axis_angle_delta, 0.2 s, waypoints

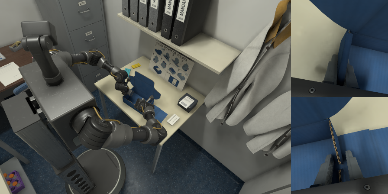R 587 -43 28, 60 13 -79, 21 -98 0, 27. L 555 164 29, 49 11 -86, 21 -98 0, 10. Base. Camera -15 -596 1138, 45 45 -77, 75 -65 5

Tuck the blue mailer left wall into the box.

right position: -3.9 -2.3 7.1; rotation: 0.44 -0.81 -0.38 0.6; gripper: 4.2
left position: -0.5 0.1 -0.5; rotation: 0.44 -0.86 -0.25 1.4; gripper: 0.7
base: 0.0 0.0 0.0
